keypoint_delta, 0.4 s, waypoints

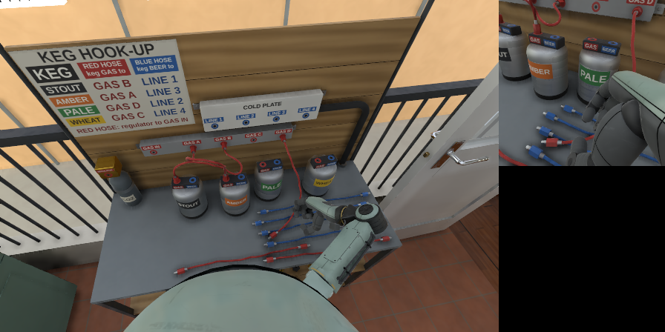R 180 813 391, -50 86 -15, -32 -2 95, 14, tips 22 33 129, 23 80 130, 8 52 89, -14 48 80. Base. Camera 953, 0 78 63, 100 0 0

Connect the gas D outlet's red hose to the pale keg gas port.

R471559571556510469530511453t500500500i500500500m500500500r500500500 B500500500
